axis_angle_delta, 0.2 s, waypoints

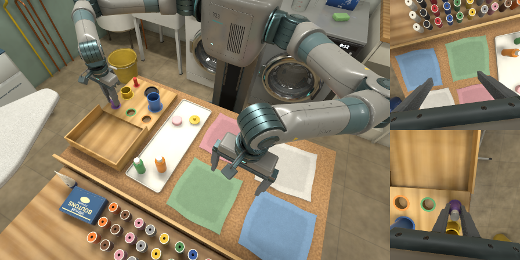R 555 -327 859, 0 0 -100, 0 -100 0, 29. L 658 306 1004, 0 0 -100, 0 -100 0, 128. Base. Camera 921 319 1585, -49 -29 -82, -53 85 2

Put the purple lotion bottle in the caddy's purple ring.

right position: 0.0 0.0 0.0; rotation: -0.70 -0.71 0.03 0.1; gripper: 5.1
left position: 0.0 0.0 0.0; rotation: -0.25 -0.97 0.00 0.1
